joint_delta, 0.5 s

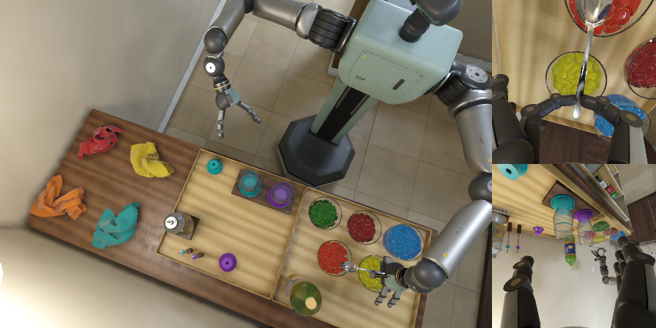R joints 134 105 -121 116 -61 28 -29, 469 -373 284, 46 65 -60, -81 58 1, 126, tips 0 -76 145, 23 74 147, 0 74 147, -23 74 147. L joints 100 29 -118 50 -73 18 133, 693 359 149, 7 3 -100, -93 -35 -8, 4, tips 0 18 129, 23 -97 133, 0 -3 131, -23 -97 133. Torso joints 810. Base. Camera 813 -145 1232, -23 -13 -96, -48 88 -1

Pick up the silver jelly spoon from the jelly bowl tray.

R501498499503502498504500t500501501i500499500m500500500r500500500 L498500499495501503496496t500496498i500501501m500504497r500500500 B463380568
